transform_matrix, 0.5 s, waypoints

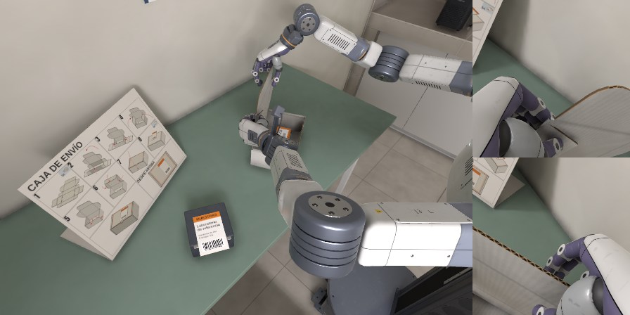R 713 -99 231, -12 15 -98, 95 32 -6, 32, tips 15 23 125, 23 71 125, 7 70 125, -10 39 67, -21 39 58. L 669 38 193, 27 -91 -31, -94 -31 10, 2, tips 13 -37 123, 18 -52 124, 3 -55 125, -12 -58 121, -27 -62 109. Base. Camera 353 644 764, 36 -56 -75, -84 -54 0
right matrix: -0.300 0.946 -0.118 0.713 0.936 0.316 0.154 -0.099 0.183 -0.064 -0.981 0.231; gripper: 0.032; thumb: 0.015 0.023 0.125; index: 0.023 0.071 0.125; middle: 0.007 0.070 0.125; ring: -0.010 0.039 0.067; little: -0.021 0.039 0.058
left matrix: 0.190 -0.944 0.269 0.669 -0.263 -0.313 -0.913 0.038 0.946 0.102 -0.308 0.193; gripper: 0.002; thumb: 0.013 -0.037 0.123; index: 0.018 -0.052 0.124; middle: 0.003 -0.055 0.125; ring: -0.012 -0.058 0.121; little: -0.027 -0.062 0.109
base: 0.000 0.000 0.000

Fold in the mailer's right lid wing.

right matrix: -0.270 0.950 -0.155 0.745 0.827 0.311 0.469 -0.194 0.494 -0.001 -0.870 0.226; index: 0.024 0.071 0.126; ring: -0.010 0.040 0.066; little: -0.021 0.039 0.059
left matrix: 0.194 -0.944 0.268 0.670 -0.264 -0.313 -0.912 0.039 0.945 0.106 -0.310 0.190; gripper: 0.000; thumb: 0.019 -0.066 0.109; index: 0.019 -0.036 0.116; middle: 0.005 -0.044 0.120; ring: -0.012 -0.055 0.120
